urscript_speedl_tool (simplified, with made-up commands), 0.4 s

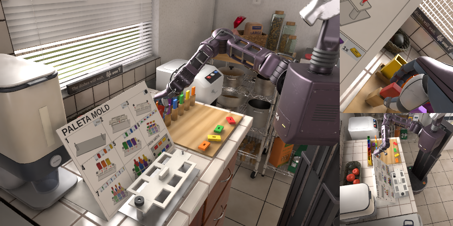R -22 535 980, 0 100 0, -85 0 53, 26, tips 13 20 105, 20 58 106, 5 59 105, -8 34 56, -18 33 50. Base. Camera 643, 2 48 88, 100 -3 0

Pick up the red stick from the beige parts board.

speedl(in_tool([0.000, 0.001, 0.000, 0.00, 0.00, -0.02]), a=5)
rq_move(212)
set_thumb([0.000, 0.016, 0.000])
set_index([0.000, -0.018, 0.000])
set_middle([0.000, -0.013, 0.001])
set_ring([0.000, 0.000, 0.000])
set_little([0.000, 0.000, 0.000])
set_base([0.000, 0.000, 0.000])
